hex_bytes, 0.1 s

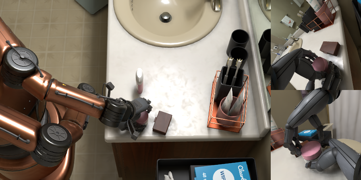R -9 1288 539, 85 47 23, 27 -2 -96, 52, tips 11 8 104, 21 72 105, 6 73 105, -8 36 47. L -4 1253 535, 0 100 1, -71 1 -71, 53, tips 13 -8 105, 18 -72 106, 2 -74 106, -11 -69 102. Camera 1312, -2 89 45, 100 2 0

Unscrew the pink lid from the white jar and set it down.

8007FF8018008008008B78008008008008008008008008008008008007FA7FE7F07FA7FF79D8707FD8558128017CA8078007E28027FC7F4802
